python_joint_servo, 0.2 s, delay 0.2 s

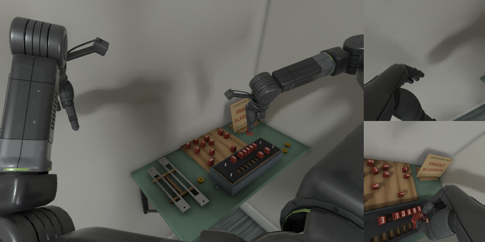R joints 106 54 -115 123 64 -91 115, 404 -272 212, -14 2 -99, 70 -71 -11, 2, tips 15 35 124, 16 60 125, 7 45 63, -10 43 56, -22 42 51. L joints 75 39 -34 91 51 -104 27, 556 288 413, 0 0 -100, -100 0 0, 96, tips 15 12 123, 21 -106 124, 4 -106 125, -13 -107 122, -28 -104 102. Torso joints 351. Base. Camera 18 349 704, 66 -51 -56, -61 -79 0
right.servo_j([1.842, 0.936, -2.002, 2.151, 1.123, -1.593, 1.999])
right.gripper.move(0.002)
right.move_thumb(0.015, 0.035, 0.124)
right.move_index(0.016, 0.060, 0.125)
right.move_middle(0.007, 0.045, 0.063)
right.move_ring(-0.010, 0.043, 0.056)
right.move_little(-0.022, 0.042, 0.051)
left.servo_j([1.307, 0.686, -0.586, 1.584, 0.890, -1.807, 0.466])
left.gripper.move(0.096)
left.move_thumb(0.015, 0.012, 0.123)
left.move_index(0.021, -0.106, 0.124)
left.move_middle(0.004, -0.106, 0.125)
left.move_ring(-0.013, -0.107, 0.122)
left.move_little(-0.028, -0.104, 0.102)
torso.move(0.351)
base.move(0.000, 0.000, 0.000)

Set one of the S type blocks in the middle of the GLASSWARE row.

right.servo_j([1.641, 0.866, -2.019, 1.975, 1.286, -1.664, 2.585])
right.gripper.move(0.001)
right.move_thumb(0.016, 0.049, 0.120)
right.move_index(0.018, 0.047, 0.121)
right.move_middle(0.007, 0.044, 0.063)
left.servo_j([1.314, 0.685, -0.584, 1.584, 0.893, -1.813, 0.466])
torso.move(0.348)
